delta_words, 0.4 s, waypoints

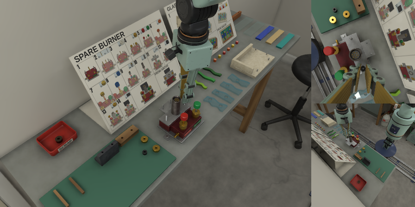R 109 659 663, 0 100 0, -30 0 95, 14. Camera 753, 0 73 69, 100 0 0

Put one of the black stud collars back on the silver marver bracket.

R down 20 tipaway 0 close 14
